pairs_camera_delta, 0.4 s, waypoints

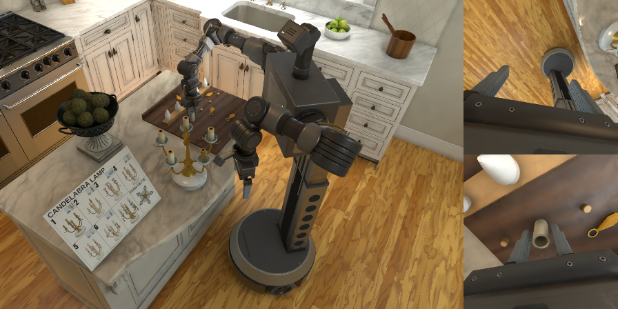R -222 -227 1980, -4 69 73, 69 -51 52, 38. L 32 86 1161, -4 69 73, -21 -71 67, 110. Base. Camera 1341, 4 -69 -73

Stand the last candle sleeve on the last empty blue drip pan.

R: position x=+0 y=-3 z=-3 rotation rx=-0.1 ry=-0.1 rz=+0.1 grip=-18 | L: position x=+0 y=+0 z=+0 | base forward=+0 left=+0 turn_left=+0.0
